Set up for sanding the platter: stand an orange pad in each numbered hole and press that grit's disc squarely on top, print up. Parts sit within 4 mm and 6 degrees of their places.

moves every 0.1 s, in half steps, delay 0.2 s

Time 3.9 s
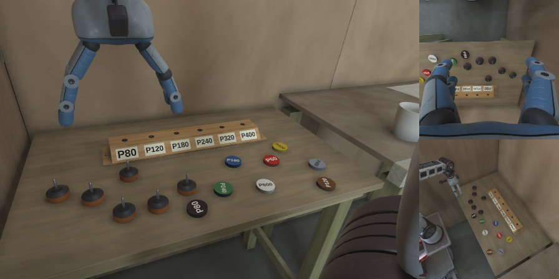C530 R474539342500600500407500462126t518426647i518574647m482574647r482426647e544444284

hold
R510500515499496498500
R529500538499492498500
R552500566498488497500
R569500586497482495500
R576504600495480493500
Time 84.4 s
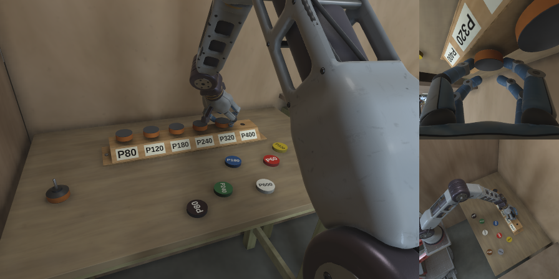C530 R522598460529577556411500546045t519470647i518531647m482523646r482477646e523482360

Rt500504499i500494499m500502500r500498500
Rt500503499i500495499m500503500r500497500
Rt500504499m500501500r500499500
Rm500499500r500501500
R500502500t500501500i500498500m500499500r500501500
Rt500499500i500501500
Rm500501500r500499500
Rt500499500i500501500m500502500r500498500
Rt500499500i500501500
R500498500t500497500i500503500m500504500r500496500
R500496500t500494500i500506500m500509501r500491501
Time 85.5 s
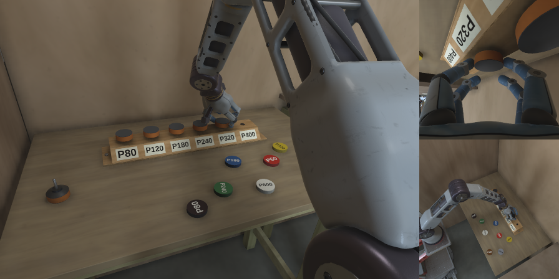C530 R522598460529577556411500547049t518467647i518533647m482526646r482474646e523483360

R500492500t500491500i500509500m500512501r500487501
R500480500t500490500i500510500m500514501r500486501
R495466493499494496500t500490500i500511500m500513500r500486500
R475452471496470483500t500492500i500509500m500511500r500489500
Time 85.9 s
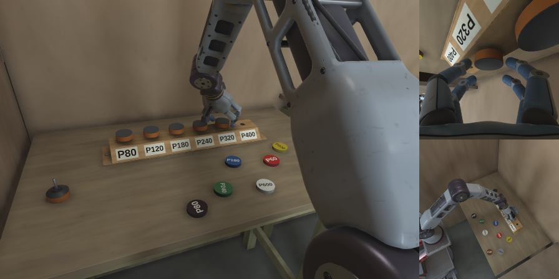C530 R522596460529577556412500547066t518458647i518541647m482538647r482462647e523482359

R452446446492446471500t500496500
R437450429491432463500
R432464428491428460500
R430476429493426456500
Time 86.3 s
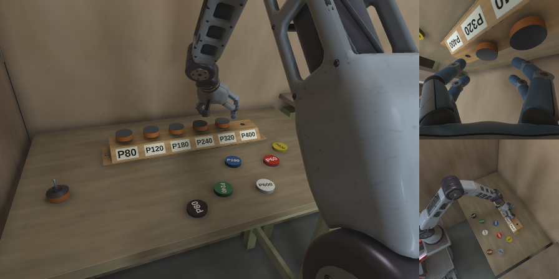C530 R514586451524575561403517516082t518451647i518549647m482548647r482452647e522472349

R430482429494424453500
R429490431497426451500
R428494433500428451500
R425502436503428449500
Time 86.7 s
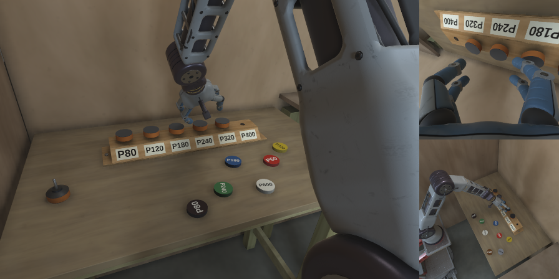C530 R499582437513572568419547466082t518451647i518549647m482548647r482452647e519465338

R425502436505428448500
R422506435506430447500
R420504436508432445500
R418506436512434445500
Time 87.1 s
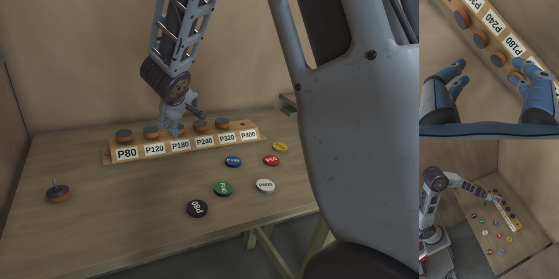C530 R483582424502567575467571438082t518451647i518549647m482548647r482452647e513463331

R416506437514434444500
R413508437515436442500
R413508437520436442500
R412510435523438442500
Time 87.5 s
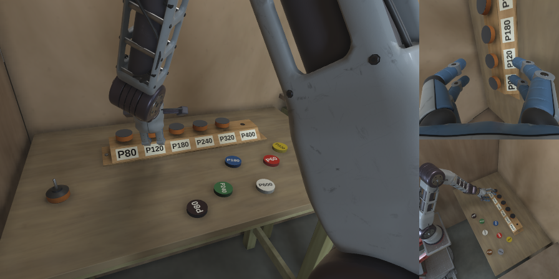C530 R466583411492561579527578443082t518451647i518549647m482548647r482452647e505463326

R412514435523440442500
R409516434524444441500
R408518433527446441500
R409520430529448440500
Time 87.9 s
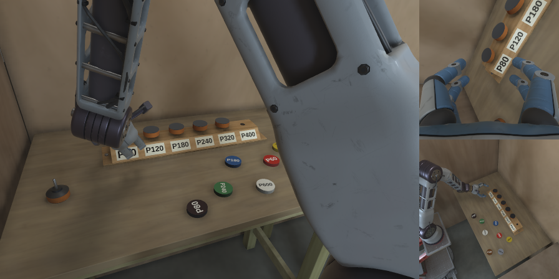C530 R447586397481553582575562477082t518451647i518549647m482548647r482452647e494467320

R411526430530450442500
R416530434529454445500
R423534440530458449500
R437532449525468460500
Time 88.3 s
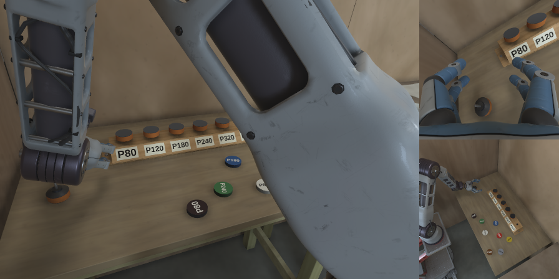C530 R429590384471546584595527517082t519451647i518549647m482548647r482452647e481474314

R453530462518476470500
R472520478512486482500
R486512490506492491500
R495504496
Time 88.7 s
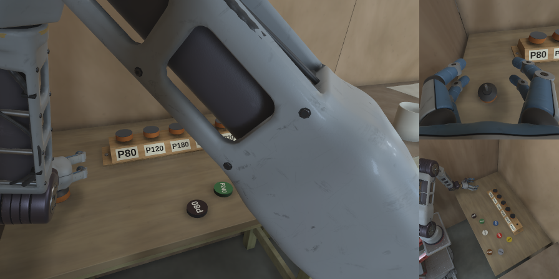C530 R419596375466541585593501537082t518451647i518549647m482548647r482452647e471481310

hold
hold
hold
R502524496t500504500i500498500m500497500r500503500
R503548490t500508500i500495500m500494500r500506500
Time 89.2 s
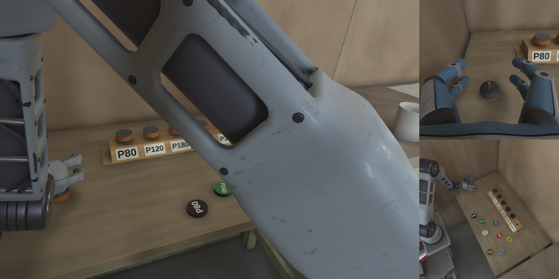C530 R418597375465541584592500538082t519451647i518549647m482548647r482452647e471482310

R503562490t500510500i500491500m500490500r500509500
R501554494t500509500i500489500m500489500r500511500
R500538497t500509500i500489500m500488500r500512500
R499522498t500509500i500489500m500488500r500512500
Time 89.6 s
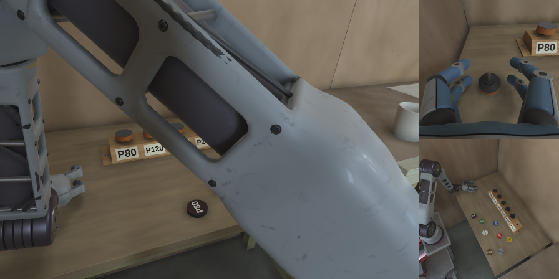C530 R419607373465541585593500538064t518461647i518542647m482540647r482460647e465490311

Rt500505500i500494500m500495500r500505500
Rt500505500i500494500m500495500r500505500
Rt500502499i500497499m500496499r500504499
Rt500506498i500492498m500491498r500509498
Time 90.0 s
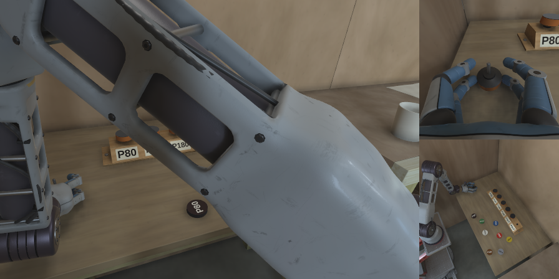C530 R419610373465541585593500538047t518470647i518532647m482531647r482468647e463492311

Rt500508498i500488497m500486497r500514497
R500498500t500508498i500489497m500485496r500515496
R503480500t500497501i500503501m500498500r500503500
R508460504496506508500m500497500
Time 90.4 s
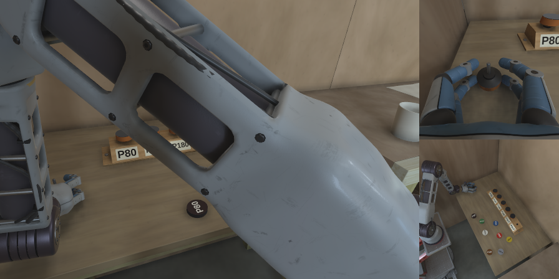C530 R419610373465541584593500538027t518478645i518521645m482530647r482470647e463492311

R529444514481522528500r500504500
R553444523467540550500m500495499r500505499
R571454528460552565500
R574472528460560568500m500494499r500506499
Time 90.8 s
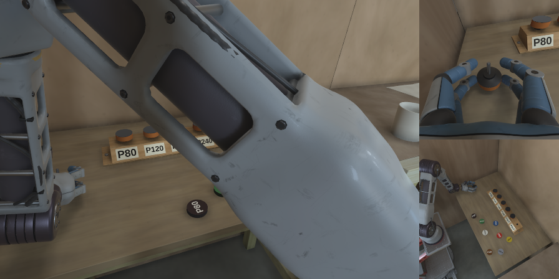C530 R424600376470545584595521523039t518472646i518527646m482531647r482469647e471482311

R574486528461564569500r500506499
R572492525464566570500m500493499r500507499
R572500522467570568500
R571502521471572567500m500492498r500508498
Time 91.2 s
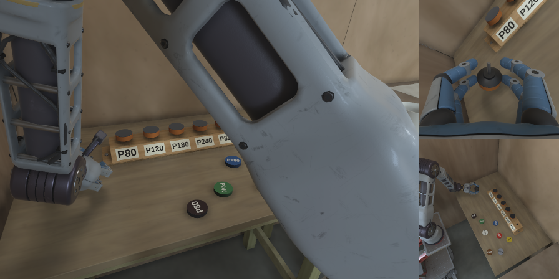C530 R440596381481556581573563473040t518472646i518528646m482531647r482469647e482473314

R570506519475576565500
R566506517478578565500m500491498r500509498
R562510515481580563500
R560508516482582562500m500490498r500509498
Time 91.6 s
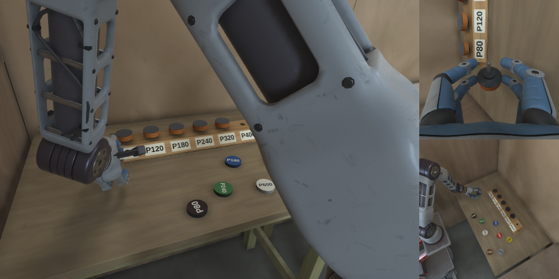C530 R454598385495565576513576436040t518472646i518528646m482531647r482470647e489469317

R558506515487584561500r500510498
R556506517490586559500m500489498
R554508518495588555500
R553506519498590553500m500488498r500511497
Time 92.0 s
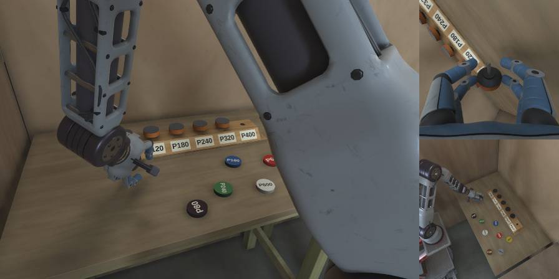C530 R466599388508573568445560442040t518472646i518528646m482531647r482470647e494467321

R549508521502592550500
R546510524503592549500m500488498r500512497
R546512526508594546500m500487497
R547516528510594542500
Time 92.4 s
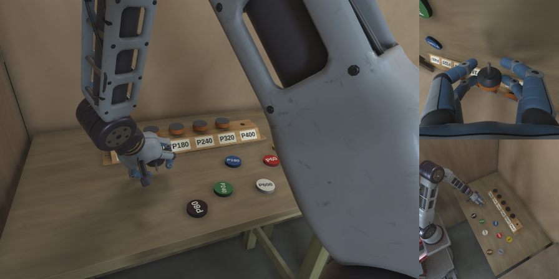C530 R477601392522578558405531493040t518472646i518528646m482531647r482470647e497468326

R545526532512590538500m500486497r500513497
R541534530512578531500
R526536519510550517500m500485497
R510528507505520507500r500514497
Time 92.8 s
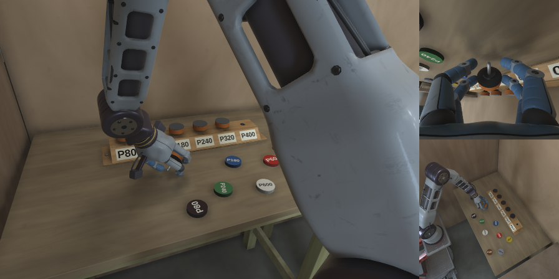C530 R486606398533582547416504553040t518472646i518528646m482530647r482470647e498472334

R501516502501504502500
R500508500m500484496
Rr500515497
hold
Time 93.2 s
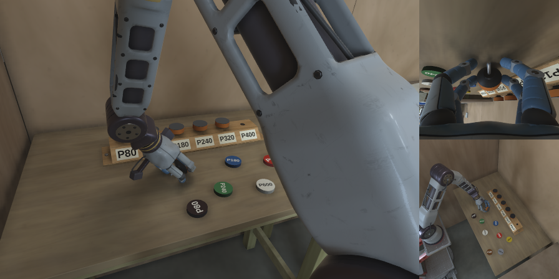C530 R488610399535582545421500562039t518472646i518528646m482530647r482470647e496475336

Rm500484496r500516497
Rm500483495
Rt500497501i500503501m500485496r500514497
R500502500t500493501i500508501m500489497r500510497
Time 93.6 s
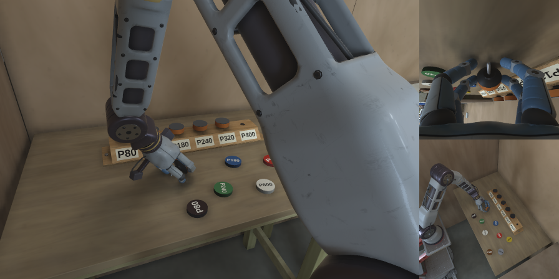C530 R488610399535582545421500561039t518472646i518528646m482530647r482470647e496475336

R500504500t500488500i500513500m500494497r500506497
Rt500484500i500518500m500499498r500501498
R500506500t500485499i500517499m500502498r500499498
Rt500489499i500515499m500503499r500498499
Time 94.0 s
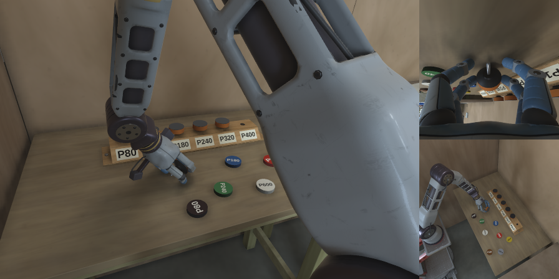C530 R488610398535582545421500561057t518462647i518535646m482530646r482469646e496475336

R500504500i500511500m500504500r500497500
R500502500t500498500m500506501r500494501
R501500502t500501501i500505501m500507502r500493502
R503500505492500506500t500506501i500503501m500506501r500494501
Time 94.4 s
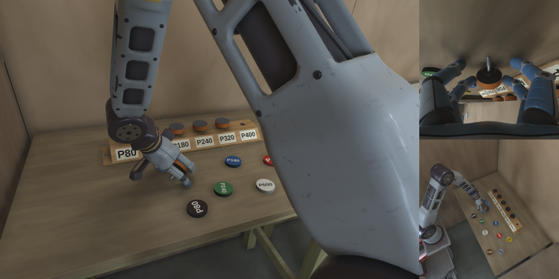C530 R488610398535582545421500561079t518451646i518546646m482535645r482465646e496475336

R507500507482500513500t500507501i500501501
R510498510472500520500t500501500m500501500r500500499
R508498511467498523500t500503500i500490500m500494500r500507499
R509498513469498525500t500507499i500483499m500487499r500513499
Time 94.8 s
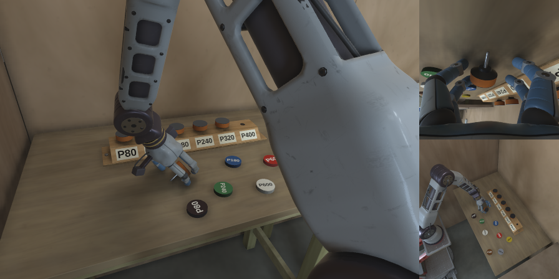C530 R489610399528589536421500562076t518457647i518549647m482540646r482460647e501473338

R508500511470500524500t500510499i500482498m500486498r500514498
R508500511470500524500t501500500i500500501m500506500r500493501
R507500510470500524500t500496500i500506501
R507500510467498526500
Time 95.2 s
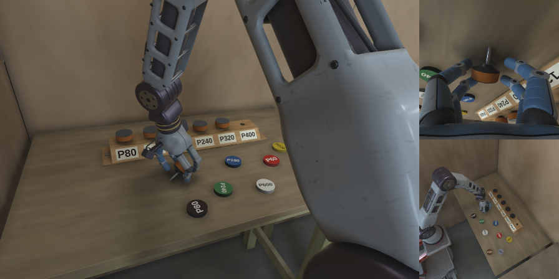C530 R490610401513598516421500561054t518464646i518533646m482529645r482471645e510472343

R507502510465498527500t500498500
R506502513464500528500
R506502513465500527500
R505502511470500524500
